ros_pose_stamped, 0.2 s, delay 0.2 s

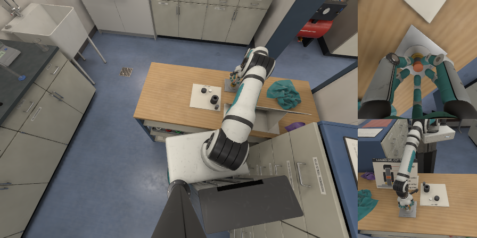R 646 -397 80, 1 1 -100, 81 -59 0, 38, tips 0 -27 146, 25 -8 147, 16 22 146, -15 21 146, -25 -8 146. Base. Camera 3 175 934, 39 -6 -92, -15 -99 0
pose: {position: {x: 0.6465, y: -0.3967, z: 0.0796}, orientation: {x: -0.890, y: -0.455, z: -0.007, w: 0.002}}
gripper: {position: 0.0377}
thumb: {thumb_x: 0.0000, thumb_y: -0.0271, thumb_z: 0.1462}
index: {index_x: 0.0252, index_y: -0.0083, index_z: 0.1467}
middle: {middle_x: 0.0157, middle_y: 0.0220, middle_z: 0.1465}
ring: {ring_x: -0.0154, ring_y: 0.0214, ring_z: 0.1461}
little: {little_x: -0.0253, little_y: -0.0085, little_z: 0.1464}
base: {forward: 0.0000, left: 0.0000, turn_left: 0.000}

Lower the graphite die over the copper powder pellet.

pose: {position: {x: 0.6070, y: -0.3359, z: 0.1082}, orientation: {x: -0.890, y: -0.456, z: -0.005, w: 0.003}}
gripper: {position: 0.0644}
thumb: {thumb_x: 0.0000, thumb_y: -0.0418, thumb_z: 0.1462}
index: {index_x: 0.0392, index_y: -0.0125, index_z: 0.1466}
middle: {middle_x: 0.0247, middle_y: 0.0334, middle_z: 0.1464}
ring: {ring_x: -0.0242, ring_y: 0.0332, ring_z: 0.1461}
little: {little_x: -0.0393, little_y: -0.0126, little_z: 0.1464}
base: {forward: -0.0001, left: 0.0000, turn_left: 0.000}
